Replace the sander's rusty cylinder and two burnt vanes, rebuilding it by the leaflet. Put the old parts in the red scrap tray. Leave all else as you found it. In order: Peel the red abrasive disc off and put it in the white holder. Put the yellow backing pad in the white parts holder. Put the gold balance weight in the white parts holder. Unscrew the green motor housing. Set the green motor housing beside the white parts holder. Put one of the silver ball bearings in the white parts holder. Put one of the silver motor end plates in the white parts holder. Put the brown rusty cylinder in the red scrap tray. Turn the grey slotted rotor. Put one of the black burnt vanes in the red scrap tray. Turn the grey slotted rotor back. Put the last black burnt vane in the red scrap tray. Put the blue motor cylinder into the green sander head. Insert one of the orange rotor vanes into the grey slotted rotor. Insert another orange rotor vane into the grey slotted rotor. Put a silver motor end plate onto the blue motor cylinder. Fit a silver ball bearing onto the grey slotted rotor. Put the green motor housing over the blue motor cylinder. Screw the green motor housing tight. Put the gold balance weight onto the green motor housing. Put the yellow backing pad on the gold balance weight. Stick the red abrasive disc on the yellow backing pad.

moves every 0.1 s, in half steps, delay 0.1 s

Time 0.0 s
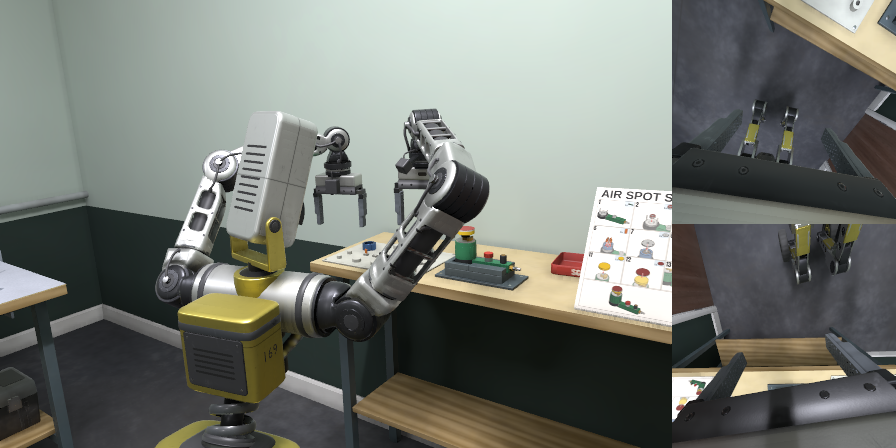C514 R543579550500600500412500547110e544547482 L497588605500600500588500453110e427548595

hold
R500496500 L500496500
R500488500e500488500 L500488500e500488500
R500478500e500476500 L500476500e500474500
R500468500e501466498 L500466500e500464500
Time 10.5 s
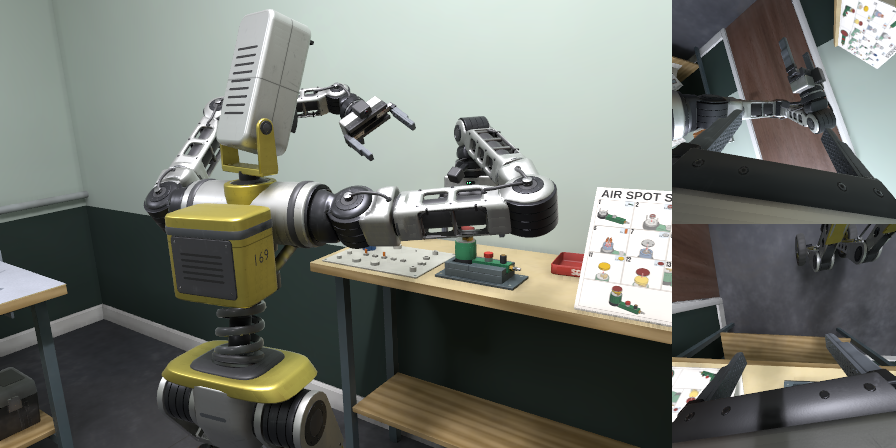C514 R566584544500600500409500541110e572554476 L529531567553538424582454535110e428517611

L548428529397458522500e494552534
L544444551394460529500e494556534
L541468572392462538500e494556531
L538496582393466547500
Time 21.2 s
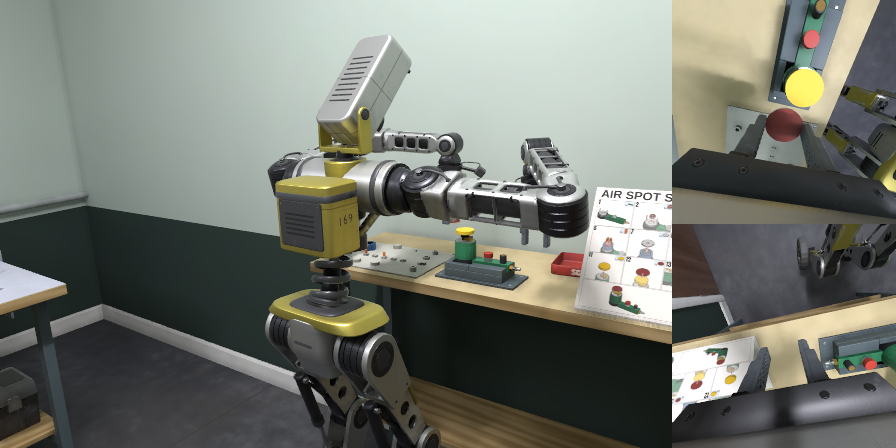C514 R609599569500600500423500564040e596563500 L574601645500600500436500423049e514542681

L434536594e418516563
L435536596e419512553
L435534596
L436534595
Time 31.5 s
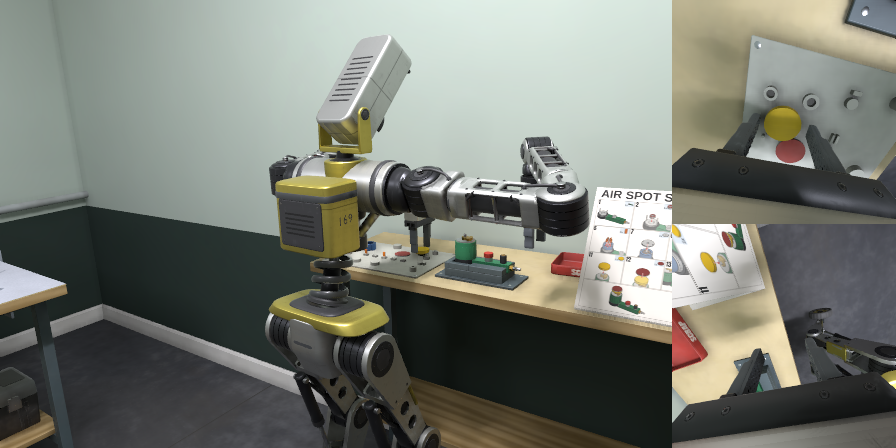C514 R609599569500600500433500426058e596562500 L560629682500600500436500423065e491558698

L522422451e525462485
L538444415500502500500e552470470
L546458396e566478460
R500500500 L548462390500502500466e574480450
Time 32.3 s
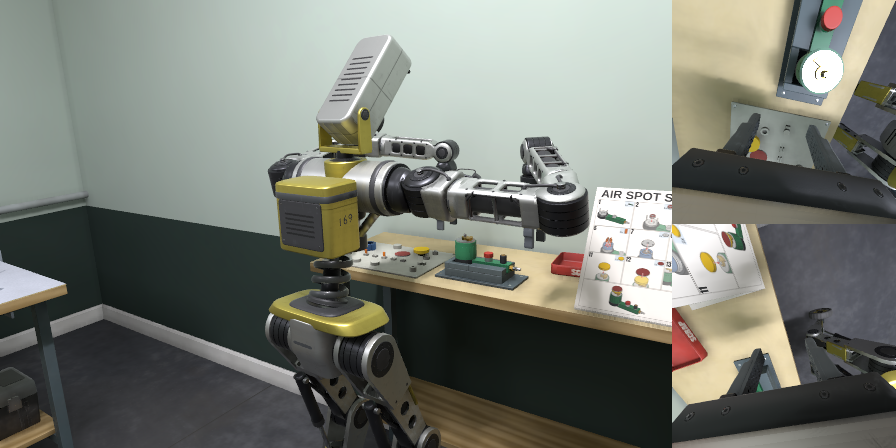C514 R609599569500600500433500426058e596562500 L576605647500600500434500425065e513545682

L526502439498502499500
L513522474
L503520493
hold
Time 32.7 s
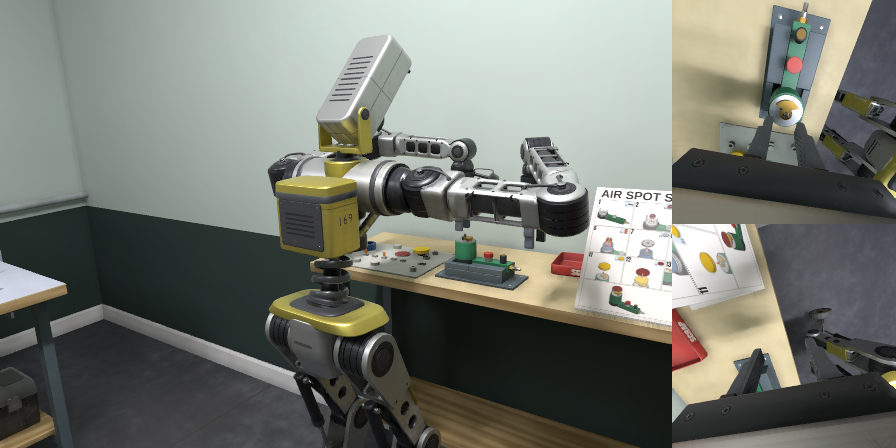C514 R609599569500600500433500426058e596562500 L582604633500600500434500425031e522545672

hold
hold
L502500501
hold
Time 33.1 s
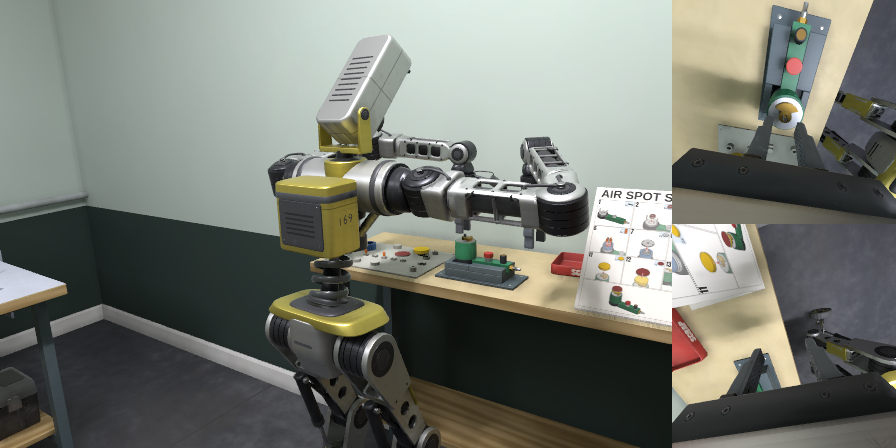C514 R609599569500600500433500426058e596562500 L582605632500600500434500425031e522546673

hold
L500510500500498500500
L500520500500496500500
L501524498500496500500
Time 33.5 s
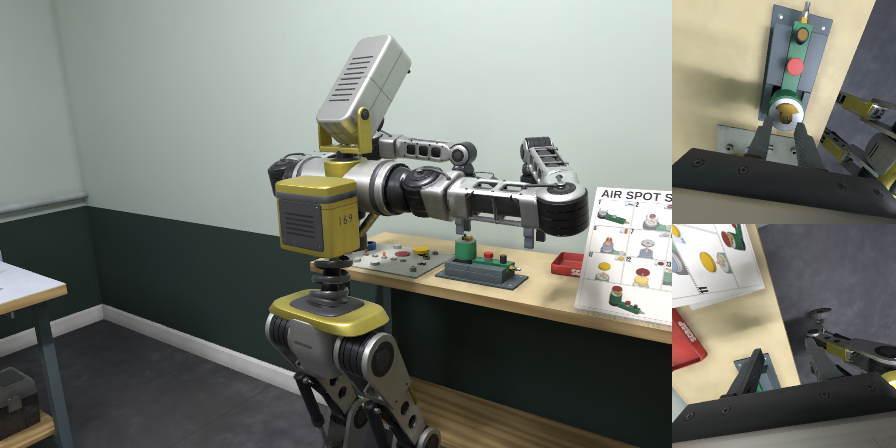C514 R609599569500600500433500426058e596562500 L582607633500600500434500424031e522546673

L501520498500496500500
L500512500
L500504500
hold
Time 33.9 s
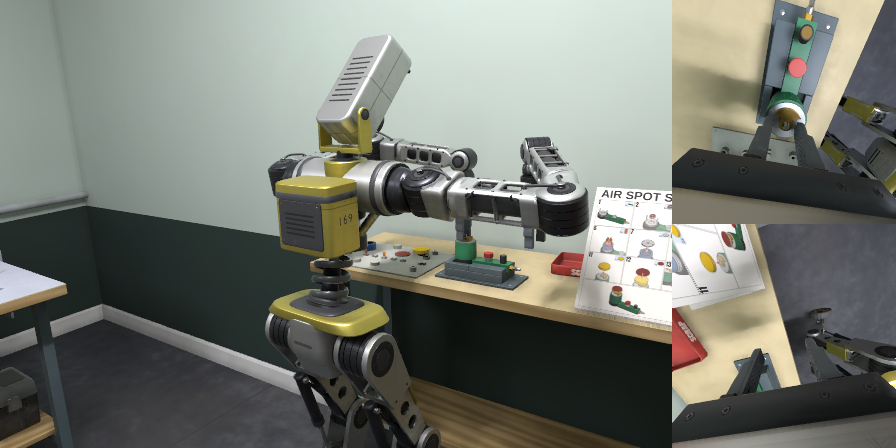C514 R609599569500600500433500426058e596562500 L582610632500600500436500423031e523548673

L500500500500500500479
hold
hold
hold
hold
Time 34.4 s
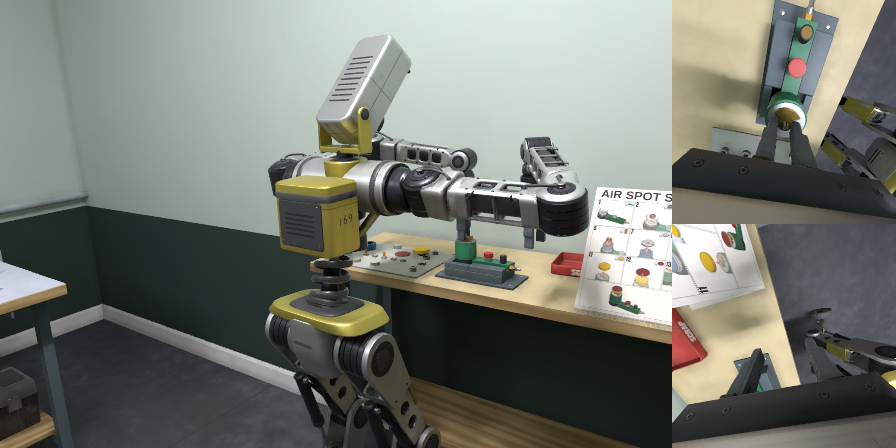C514 R609599569500600500433500426058e596562500 L582610632500600500436500423018e523548673

hold
L500480500
L500460500
L499448502
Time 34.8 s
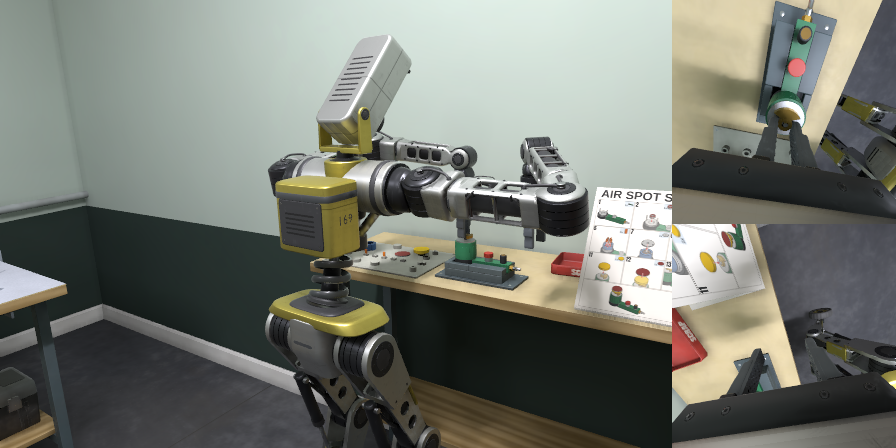C514 R609599569500600500433500426058e596562500 L582607632500600500436500423018e523548672

L494446508
L477464528e475476524
L458488551e457484547
L442510571e440498565
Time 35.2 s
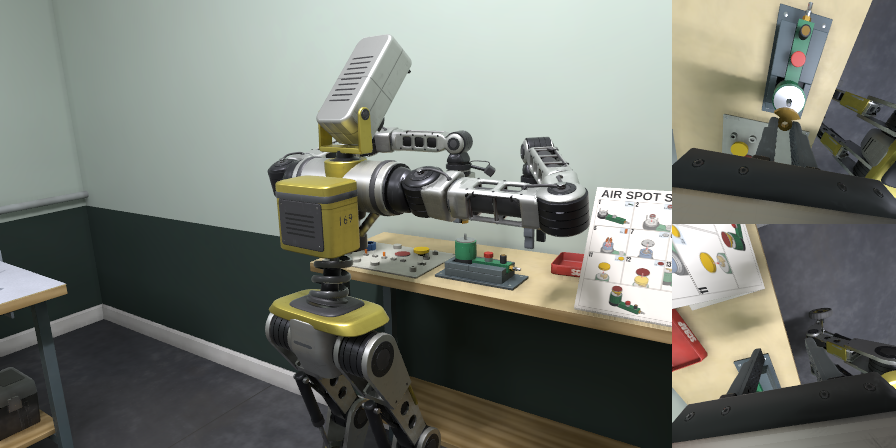C514 R609599569500600500433500426058e596562500 L579598637500600500436500423018e519542675

L430524583e425508573
L427528587
L425528589
L425528589
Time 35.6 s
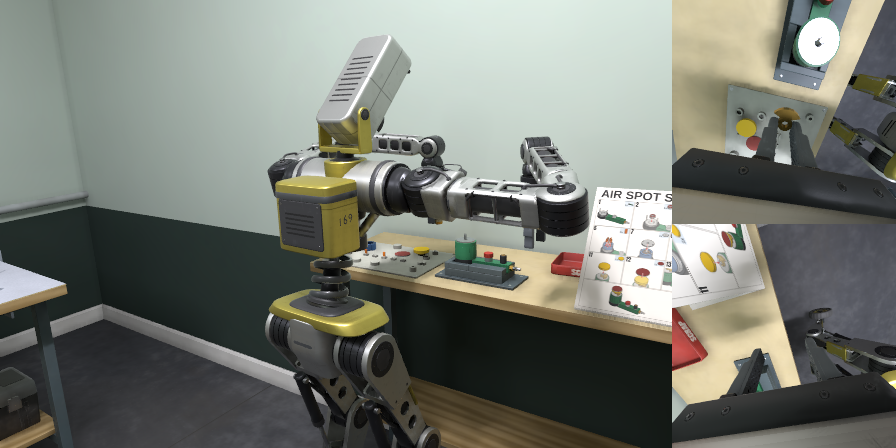C514 R609599569500600500433500426058e596562500 L563603655501600500436500423018e503544690

L427528590e407514545
L427528590e403512537
L425528589e404520530
L427528587e408520521
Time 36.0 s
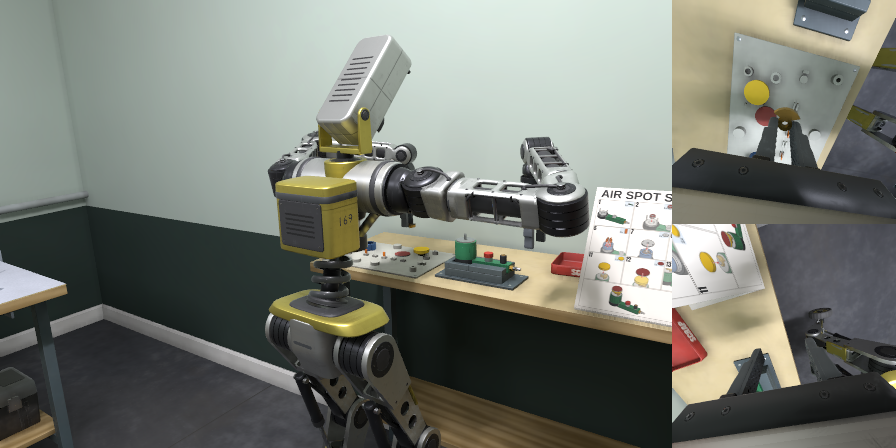C514 R609599569500600500433500426058e596562500 L546610675500600500436500423018e482547700

L430530583e409518514
L447544562e438520506
L469562539
L486574520
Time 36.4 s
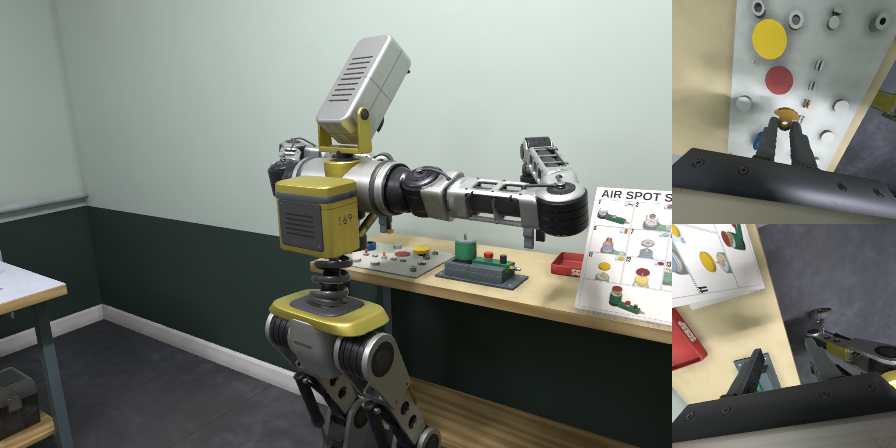C514 R609599569500600500433500426058e596562500 L533619691500600500436500423018e463552704

L498576506
L500562500
L501542498
L501520498
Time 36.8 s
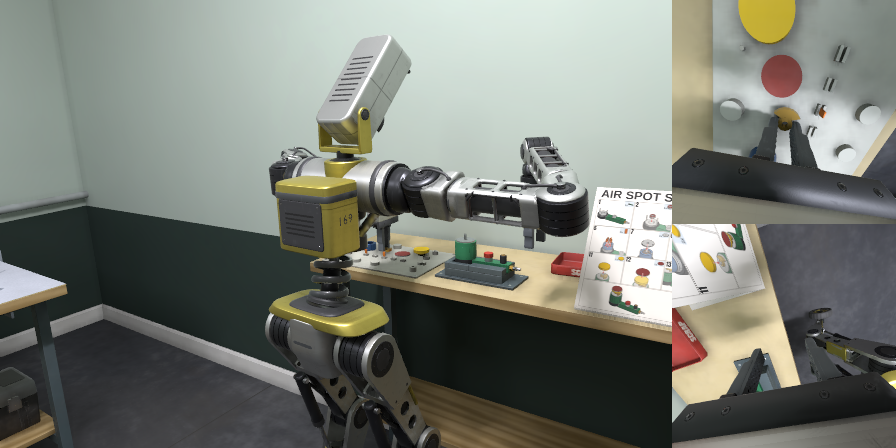C514 R609599569500600500433500426058e596562500 L532633692500600500436500423018e463559704

L500506500500500500512
L500500500
hold
hold
L500480500
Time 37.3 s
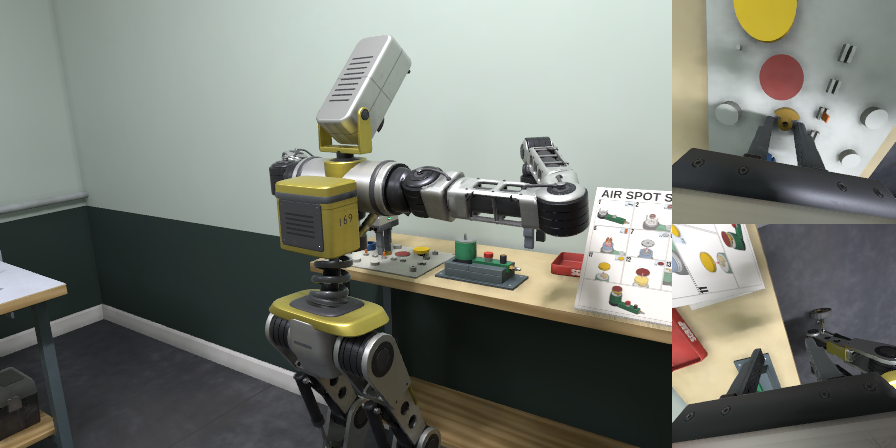C514 R609599569500600500433500426058e596562500 L532635692500600500436500423030e463561704

L500458500
L500434500
L504418495500508500500e497460497
L521428474500534500500
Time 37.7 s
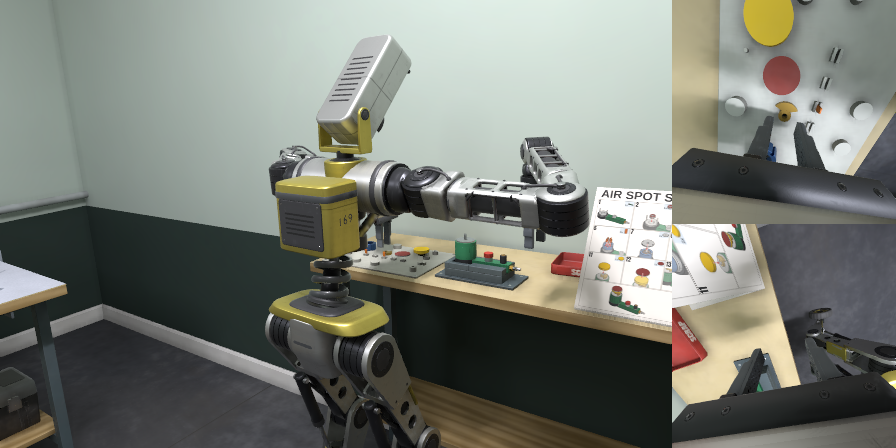C514 R609599569500600500433500426058e596562500 L532626692500600500436500423030e462557704

L542448452500564500500
L554466436500582500500
L559476430500590500540
L559482427500592500540e581488483
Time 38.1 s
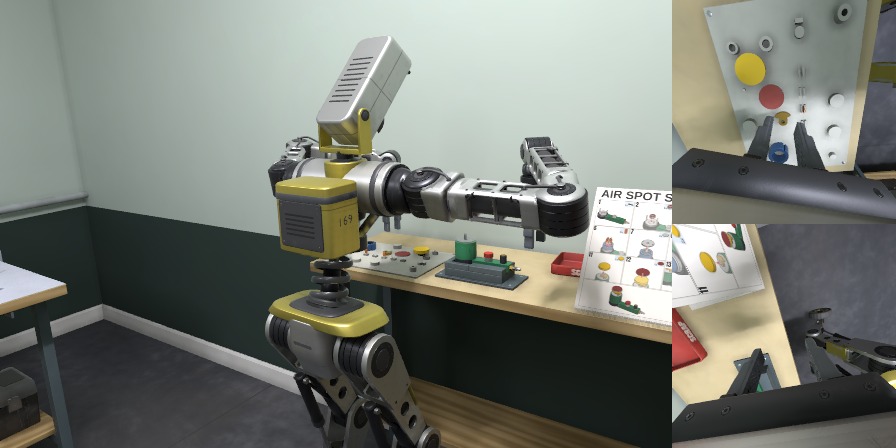C514 R609599569500600500433500426058e596562500 L540614683500600500410500457030e471551703

L559482427500592500540e583488477
L561482428500592500500e581494473
L561482428500594500500e582494466
L561482428500594500500e577494462
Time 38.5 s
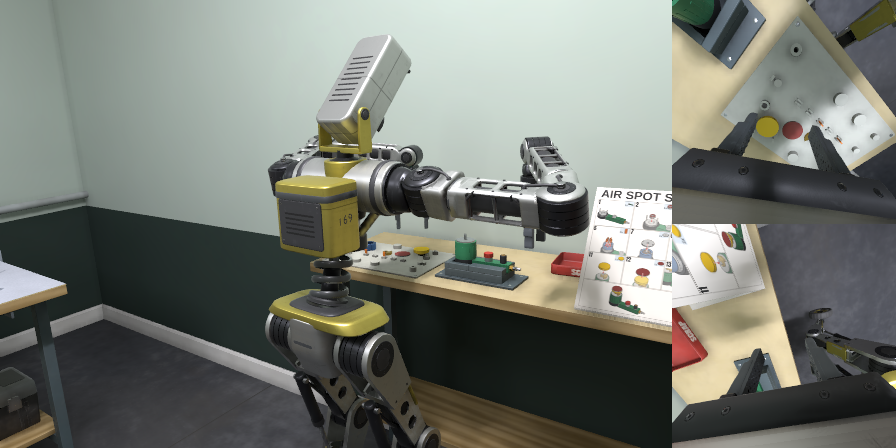C514 R609599569500600500433500426058e596562500 L553609666500600500404500526072e489549698

L561480428498592499500e572496458
L561482428498592499500e572500453
L561482428500594500500e568500447
L559482427500594500500e565498442
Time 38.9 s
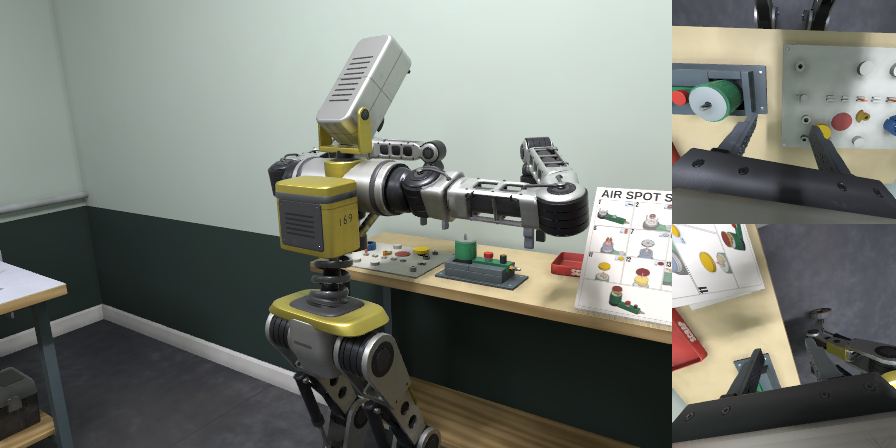C514 R609599569500600500433500426058e596562500 L567605651500600500445500584072e506548689

L558482429498590499500e559498440
L553496438500580497500
L543512450500568497500
L525524472500540500500
